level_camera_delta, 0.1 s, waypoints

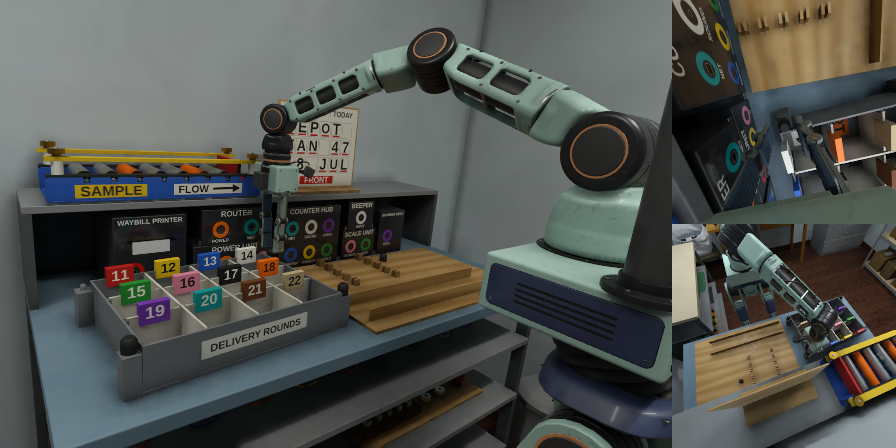R -127 282 975, 0 100 0, 67 0 -74, 37. Base. Camera 1171, 2 23 97, 100 -9 0

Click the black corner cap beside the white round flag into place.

R500506500500501500500 B500500500
